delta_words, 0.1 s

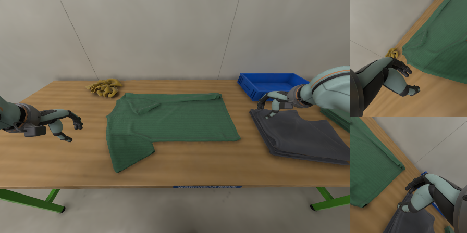R 342 296 340, 0 100 10, 0 -10 100, 36, tips 13 15 104, 18 63 106, 4 64 105. L -328 297 238, 1 100 1, 1 1 -100, 36, tips 13 -15 105, 18 -64 105, 4 -64 105. Base. Head 0 28. Camera 445, 0 69 73, 100 0 0

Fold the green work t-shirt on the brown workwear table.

R right 1 down 6 away 9 tipnear 1 open 1t500500500m500500500 L right 1 down 4 away 9 tipnear 1 open 1t500500500i500500500m500500500 B500500500
